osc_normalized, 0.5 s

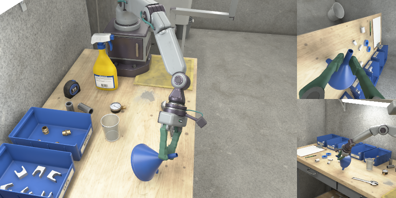R 633 260 122, 67 -8 -73, 60 -52 61, 16. Camera 1077 279 714, -75 -12 -65, -16 99 0

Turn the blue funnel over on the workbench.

[-0.134, 0.000, -0.095, -0.444, 0.196, 0.309, 1.00]
